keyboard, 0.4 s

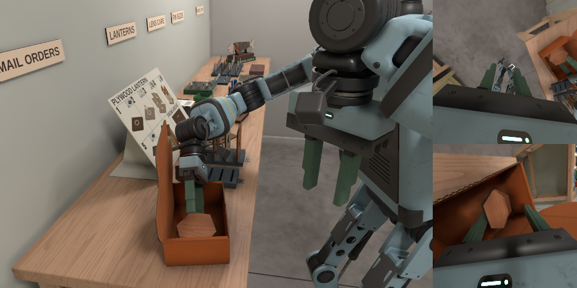R -55 478 594, 5 69 -73, -17 -71 -68, 80. L 140 232 334, 1 100 -1, -61 1 79, 36. Base. Camera 549, 0 45 89, 100 1 0

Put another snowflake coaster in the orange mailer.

R> z15
